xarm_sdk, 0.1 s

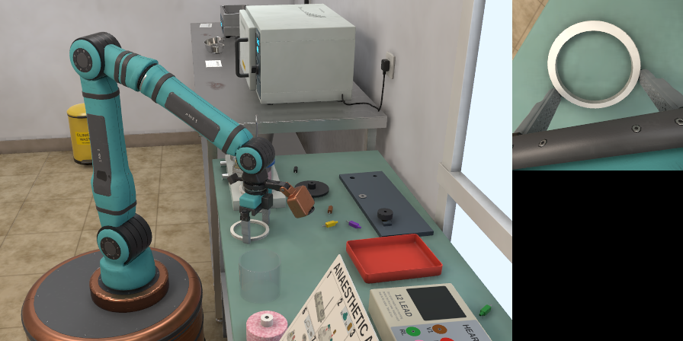R 510 -165 13, 0 0 -100, 34 94 0, 110. Base. Camera 685 -1605 849, -11 90 -41, 99 11 -1
arm.set_servo_cartesian([510.5, -165.4, 12.8, -180.0, 0.0, 160.0])
arm.set_gripper_position(849)
base.move(0.0, 0.0, 0.0)

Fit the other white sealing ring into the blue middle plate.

arm.set_servo_cartesian([510.7, -164.5, 12.7, -180.0, 0.0, 160.0])
arm.set_gripper_position(826)
base.move(0.1, 0.0, 0.0)
